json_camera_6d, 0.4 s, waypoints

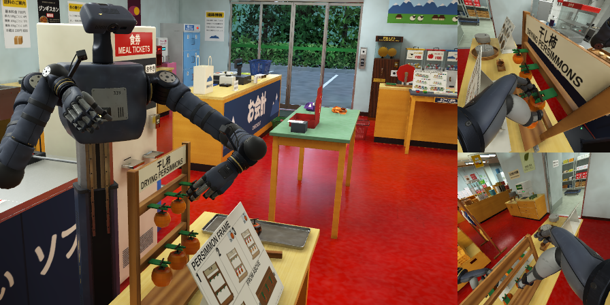R -340 -88 1271, 76 64 12, 1 17 -98, 96, tips 15 -12 123, 21 106 124, 4 106 125, -13 107 122, -28 104 102. L -100 120 1404, -65 60 47, 40 -26 88, 36, tips 15 -22 124, 24 -73 125, 6 -72 125, -10 -42 56, -22 -41 51. Base. Camera 771, 3 -97 -25
{"right": {"position": [-0.340, -0.088, 1.271], "rotation": [0.647, -0.752, -0.129, 0.006, 0.174, -0.985], "gripper": 0.096, "thumb": [0.015, -0.012, 0.123], "index": [0.021, 0.106, 0.124], "middle": [0.004, 0.106, 0.125], "ring": [-0.013, 0.107, 0.122], "little": [-0.028, 0.104, 0.102]}, "left": {"position": [-0.100, 0.120, 1.404], "rotation": [-0.648, -0.758, 0.076, 0.404, -0.257, 0.878], "gripper": 0.036, "thumb": [0.015, -0.022, 0.124], "index": [0.024, -0.073, 0.125], "middle": [0.006, -0.072, 0.125], "ring": [-0.010, -0.042, 0.056], "little": [-0.022, -0.041, 0.051]}, "base": [0.000, 0.000, 0.000]}

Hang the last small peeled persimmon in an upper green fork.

{"right": {"position": [-0.340, -0.088, 1.271], "rotation": [0.647, -0.752, -0.129, 0.005, 0.174, -0.985], "gripper": 0.096, "thumb": [0.015, -0.012, 0.123], "index": [0.021, 0.106, 0.124], "middle": [0.004, 0.106, 0.125], "ring": [-0.013, 0.107, 0.122], "little": [-0.028, 0.104, 0.102]}, "left": {"position": [-0.106, 0.125, 1.408], "rotation": [-0.648, -0.758, 0.075, 0.403, -0.258, 0.878], "gripper": 0.021, "thumb": [0.016, -0.038, 0.120], "index": [0.023, -0.064, 0.123], "middle": [0.006, -0.065, 0.123], "ring": [-0.011, -0.042, 0.057], "little": [-0.021, -0.041, 0.051]}, "base": [0.000, 0.000, 0.000]}
